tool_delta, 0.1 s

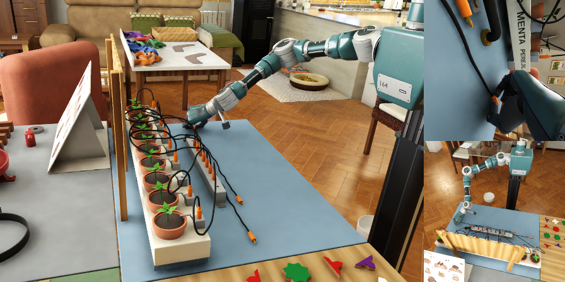R -50 613 1439, -18 78 60, -96 -1 -28, 2, tips 17 35 106, 18 60 107, 7 44 74, -10 40 66, -22 40 59. Base. Camera 1414, 2 42 91, 100 -5 0

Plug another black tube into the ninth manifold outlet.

R502498503500500499498t501502500i500496501m500500499r500500500l500500500 B500500500
